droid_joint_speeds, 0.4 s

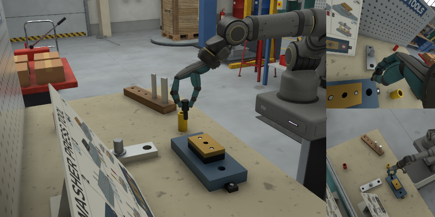R joints -69 57 -82 82 51 47 35, 608 168 147, 19 25 -95, 80 -60 0, 12, tips 12 26 104, 20 51 105, 5 52 105. Torso joints 534. Base. Camera 928 846 442, -33 -86 -38, -93 37 -3

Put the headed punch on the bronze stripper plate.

[-0.21, 0.05, 0.12, 0.05, -0.01, -0.14, 0.03, 1.00, 0.000, 0.000, 0.000, 0.000, 0.000, 0.000, 0.000, 0.000, 0.000, 0.000, 0.000, 0.000, 0.000]
